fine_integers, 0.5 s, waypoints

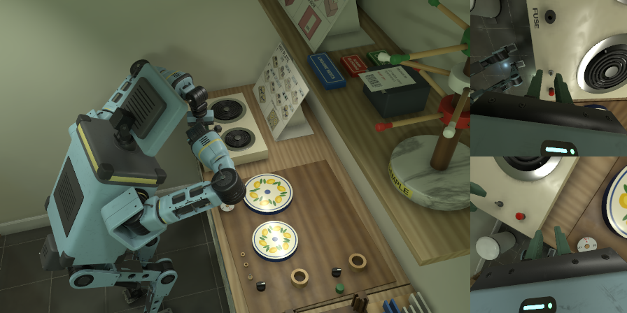R 466 -23 110, 30 17 -94, 48 -88 -1, 24. L 492 124 116, 1 -4 -100, 88 -48 3, 24. Base. Camera 4 -1264 1420, 29 65 -70, 88 -46 -6
46617,-2311,10974,-29122,-7389,-5137,2424,49209,12391,11607,26643,15831,-233,2442,0,0,0

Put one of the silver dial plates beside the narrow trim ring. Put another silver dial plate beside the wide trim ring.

45550,-8002,10367,-29379,-6846,-4966,2424,44744,-4848,10110,23753,17186,-3809,2442,-1,-10,-1
